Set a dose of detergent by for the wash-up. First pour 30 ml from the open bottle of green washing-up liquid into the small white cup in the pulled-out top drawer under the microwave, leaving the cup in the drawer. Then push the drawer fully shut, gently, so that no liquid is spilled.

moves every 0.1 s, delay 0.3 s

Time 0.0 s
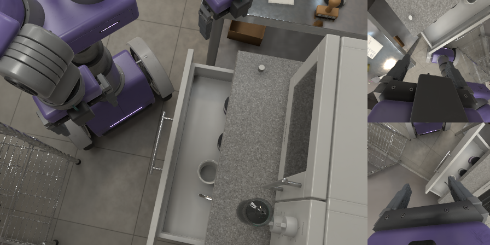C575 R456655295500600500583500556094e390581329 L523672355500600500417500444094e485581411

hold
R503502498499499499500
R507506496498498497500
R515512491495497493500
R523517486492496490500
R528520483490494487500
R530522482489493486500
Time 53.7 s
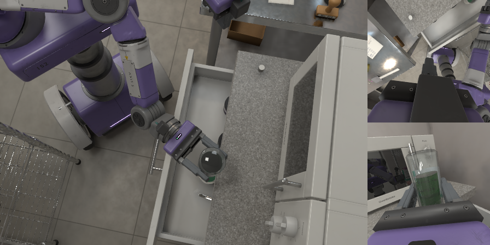C575 R521703275575483436436504424060e458661364 L523672355500600500417500444000e485582411

R505497507492500506500
R506497508492500506500
hold
hold
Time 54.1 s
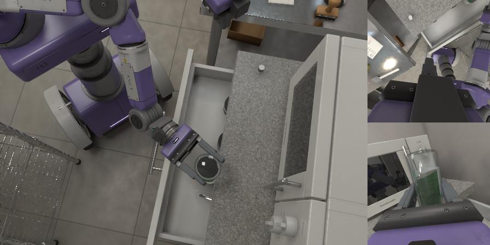C575 R521703275575483436436506424060e459661364 L523672355500600500417500444000e485582411

R500499499501500499500
R496501495506500495500
R493502491509500492500
R498500497502500498500
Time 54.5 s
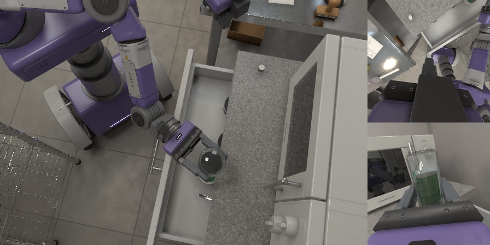C575 R521703275575483436435503424060e458661364 L523672355500600500417500444000e485582411

R505497507493500506500
R506497509492500506500
hold
hold
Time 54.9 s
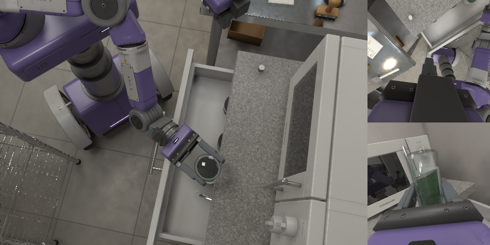C575 R521703274575483436436507424060e459661364 L523672355500600500417500444000e485582411

R499499498501500499500
R496501495506500495500
R493502492510500493500
R498500498502500499500
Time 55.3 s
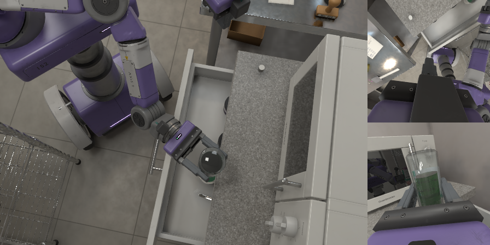C575 R521703275575483436435503424060e458661364 L523672355500600500417500444000e485582411

R505497506492500506500
R506497508492500505500
R502498503497500502500
hold
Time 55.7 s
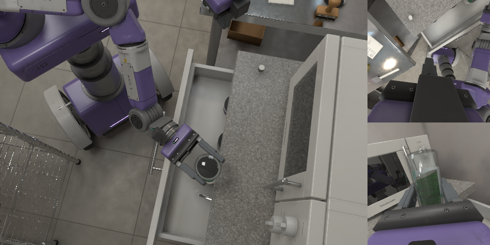C575 R521703274575483436436506424060e459661364 L523672355500600500417500444000e485582411

R499500499501500499500
R496501495506500495500
R494502492509500492500
R498500498502500498500
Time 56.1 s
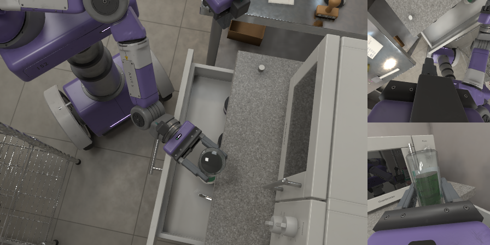C575 R521702275575483436436503424060e458661364 L523672355500600500417500444000e485582411

R505497507493500506500
R506496508492500506500
hold
hold
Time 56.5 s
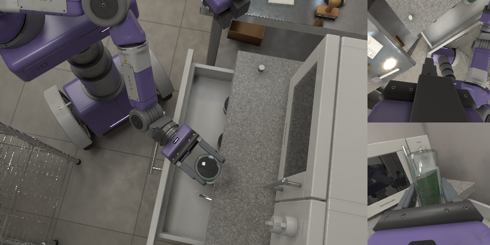C575 R520703274574483435436510424060e459661364 L523672355500600500417500444000e485582411

R499500499501500499500
R496502495506500496500
R493502491510500493500
R498500497502500498500
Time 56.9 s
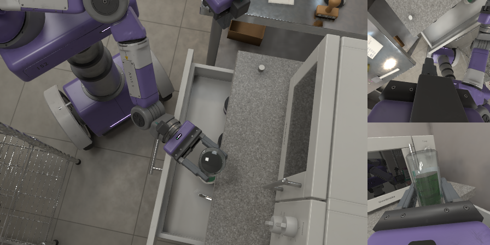C575 R521703275575483436436504424060e458662365 L523672355500600500417500444000e485582411

R505497507492500506500
R506497509492500506500
hold
hold
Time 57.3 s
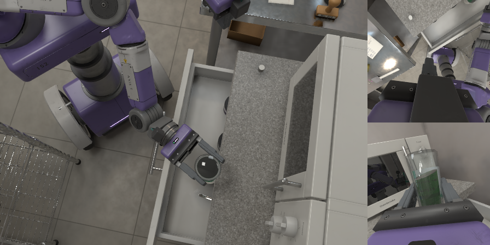C575 R521703275575483436436506424060e458661364 L523672355500600500417500444000e485582411

hold
hold
hold
hold
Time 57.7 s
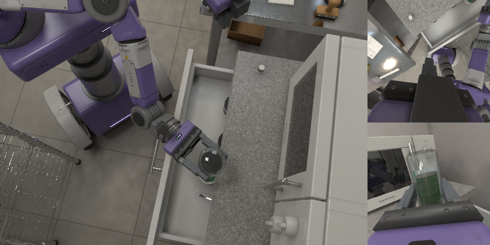C575 R521703275575483436435503424060e458662365 L523672355500600500417500444000e485582411

hold
hold
hold
hold
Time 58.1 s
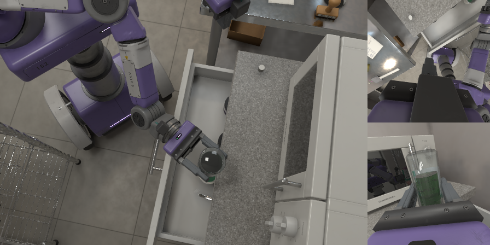C575 R521703275575483436436503424060e458662365 L523672355500600500417500444000e485582411

hold
hold
hold
hold
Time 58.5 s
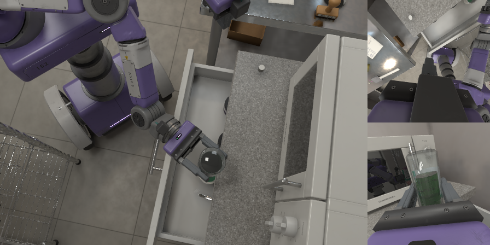C575 R521703275575483436436503424060e458662365 L523672355500600500417500444000e485582411

hold
hold
hold
hold
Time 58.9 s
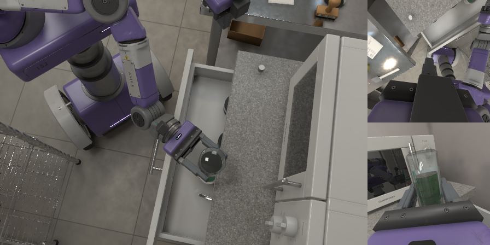C575 R521703275575483436436503424060e458662365 L523672355500600500417500444000e485582411

hold
hold
hold
hold
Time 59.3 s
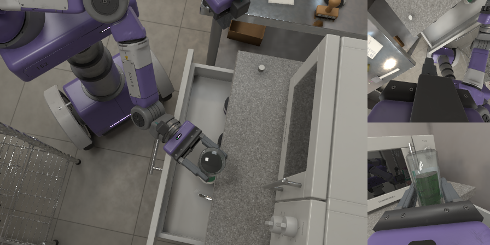C575 R521703275575483436436503424060e458662365 L523672355500600500417500444000e485582411

R496477494506500495500
R493463490510500492500
R499489498502500498500
R505528507493500506500
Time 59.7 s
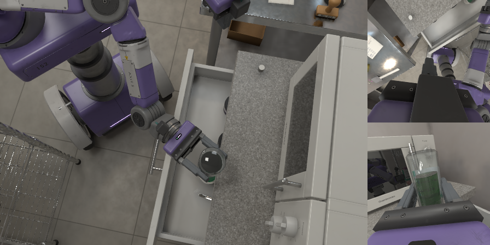C575 R521702275575483436436504424060e459659365 L523672355500600500417500444000e485582411

R505530507493500506500
R502510503
R500499501499500500500
R499499500500500499500
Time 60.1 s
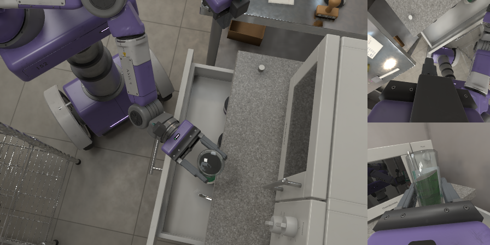C575 R521702275575484436436505424060e458662365 L523672355500600500417500444000e485582411

R496502494506500495500
R493503491510500493500
R498500498502500499500
R505496507492500506500
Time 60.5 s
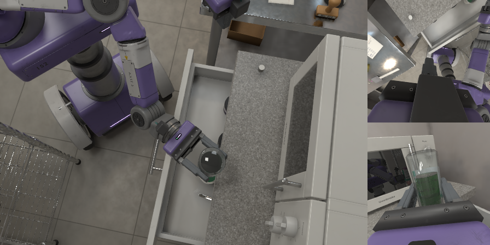C575 R521703275575483436436505424060e458662364 L523672355500600500417500444000e485582411

R506496508492500505500
R503498503497500502500
hold
R499496499501500499500
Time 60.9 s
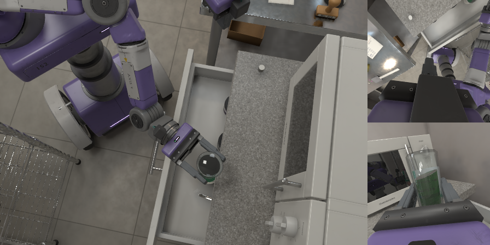C575 R521702275575483436436504424060e458662365 L523672355500600500417500444000e485582411

R495478495506500495500
R493465492509500493500
R499491498502500498500
R505527506493500505500
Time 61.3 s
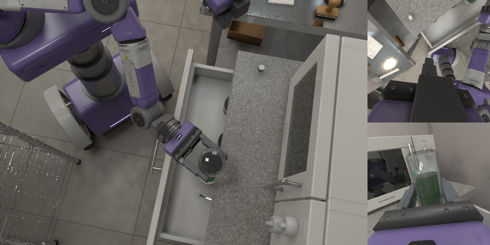C575 R521701275575483436436505424060e459658365 L523672355500600500417500444000e485582411

R505530507492500506500
hold
R500499501
R499499500501500499500
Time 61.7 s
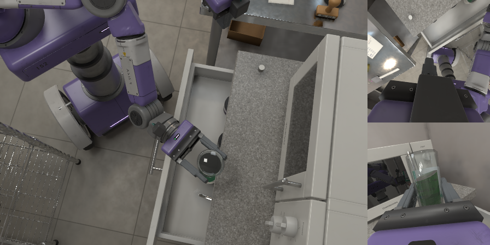C575 R521703275575483436436504424060e458662365 L524672355500600500417500444000e485582411

R496502494506500495500
R494503491510500493500
R498500498502500499500
R505496507492500506500
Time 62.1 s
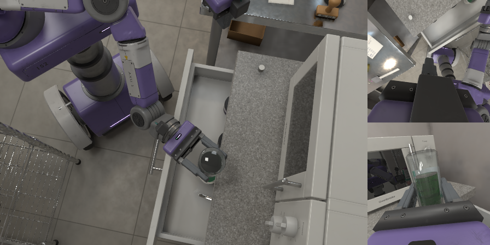C575 R520703274574483435436508424060e458662364 L523672355500600500417500444000e485582411

R506496508492500505500
R503498503497500502500
R500500500
R499496499501500499500
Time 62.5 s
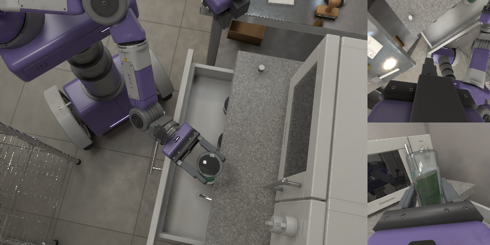C575 R521702275575483436436504424060e458662365 L523672355500600500417500444000e485582411

R495478495506500495500
R493465492510500493500
R499491498502500498500
R505527506492500505500
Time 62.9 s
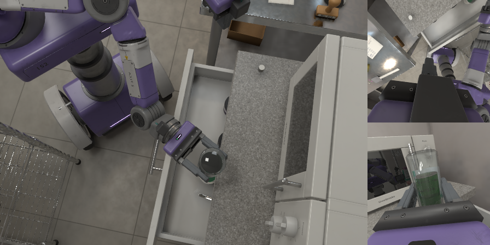C575 R520699274575483435436508424060e459659365 L523672355500600500417500444000e485582411

R505530507492500506500
hold
R500499501
R499500500501500499500
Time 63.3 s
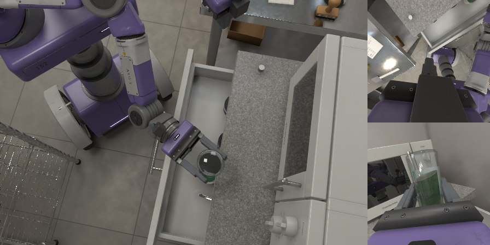C575 R521702275575483436436504424060e458662365 L524672355500600500417500444000e485582411

R496502494506500495500
R493503491509500493500
R498500498502500499500
R505496507492500506500
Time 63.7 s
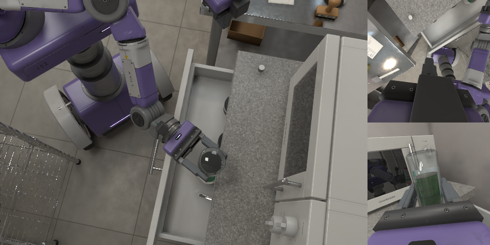C575 R521703275575483436436506423060e458662364 L523672355500600500417500444000e485582411

R506496508492500505500e500501504
hold
hold
hold
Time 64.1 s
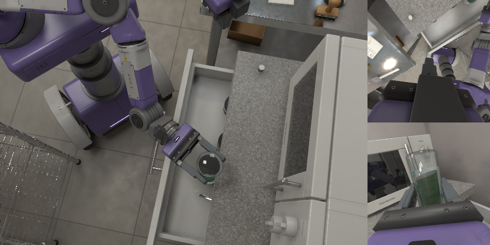C575 R521702275575483436436504423060e458662365 L523672355500600500417500444000e485582411

hold
hold
hold
R500499500
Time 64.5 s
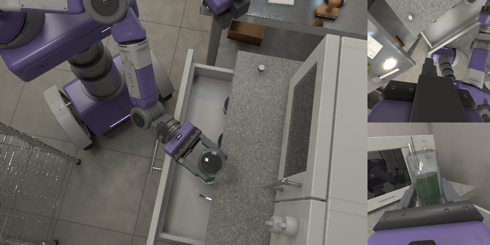C575 R521703275575483436436503423060e458662365 L523672355500600500417500444000e485582411

hold
hold
hold
hold
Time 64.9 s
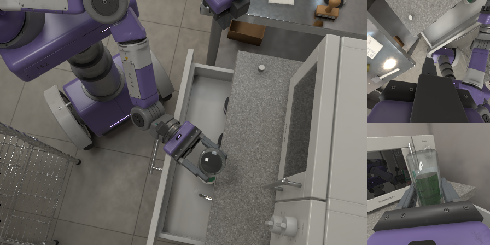C575 R521703275575483436436503423060e458662365 L523672355500600500417500444000e485582411

hold
hold
hold
hold
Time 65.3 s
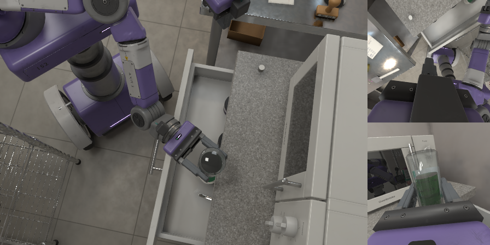C575 R521703275575483436436503423060e458662365 L523672355500600500417500444000e485582411

hold
hold
hold
hold
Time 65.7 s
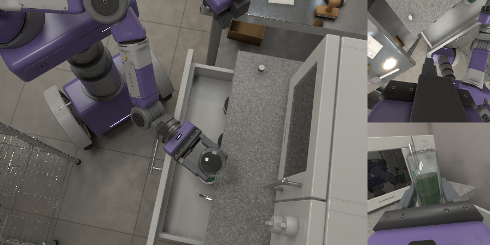C575 R521703275575483436436503423060e458662365 L523672355500600500417500444000e485582411

hold
hold
hold
R500495499501500500500
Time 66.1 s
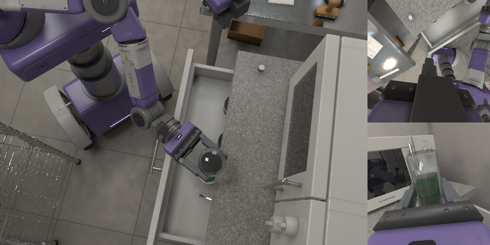C575 R521703275575483436436503423060e458662365 L523672355500600500417500444000e485582411

R496477494506500496500
R493465491509500492500
R498492499502500498500
R505527507493500506500
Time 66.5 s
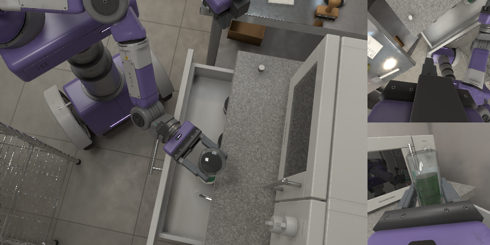C575 R520699274575483436436508424060e459658365 L523672355500600500417500444000e485582411

R506529507492501506500
hold
R500500501
R498500500501499499500
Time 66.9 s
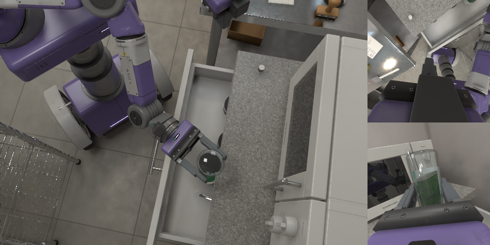C575 R521702275575484436436505424060e458662365 L523672355500600500417500444000e485582411

R495502494506499495500
R493502490510500493500
R499499498502500499500
R506496508492500506500
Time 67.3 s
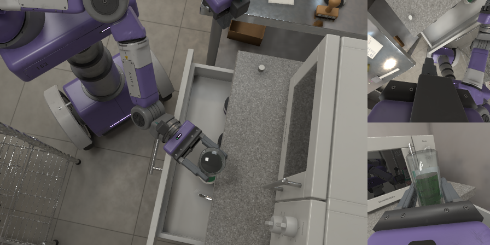C575 R520703274575483436436508424060e458662364 L523672355500600500417500444000e485582411

R506497509492500505500
hold
hold
R499496499501500500500
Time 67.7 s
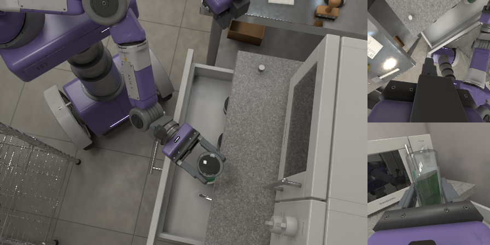C575 R521702275575483436436504423060e458662365 L523672355500600500417500444000e485582411

R496477494506500496500
R493464491510500492500
R498492498502500498500
R505528507492500506500
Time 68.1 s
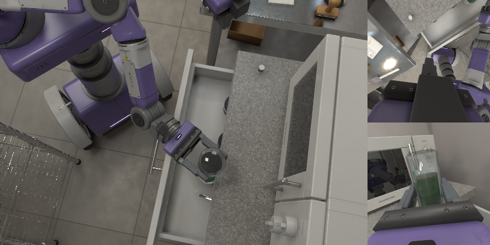C575 R521701275575484436436505424060e459658365 L523672355500600500417500444000e485582411

R506530507492501506500
hold
hold
R498499500501499499500
